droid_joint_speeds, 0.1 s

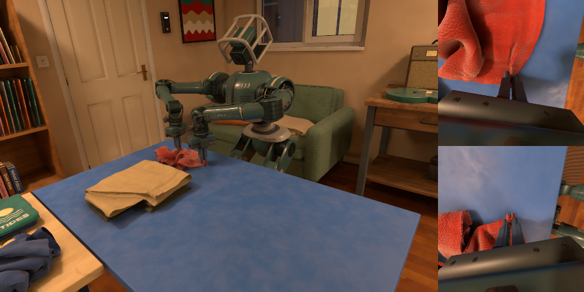R joints 96 33 -101 104 -87 81 -33, 440 -110 795, 1 0 -100, -97 -23 -1, 6. L joints 95 31 -99 99 93 -82 -40, 456 102 795, 1 0 -100, -95 31 -1, 6. Torso joints 245. Base. Camera 1145 987 1311, -62 -69 -37, -73 68 -6

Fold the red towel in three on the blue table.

[0.00, 0.00, 0.00, 0.00, 0.00, 0.00, 0.00, 0.94, 0.01, -0.01, -0.01, 0.01, -0.02, -0.01, 0.02, 0.94, 0.000, 0.000, 0.000, 0.00]
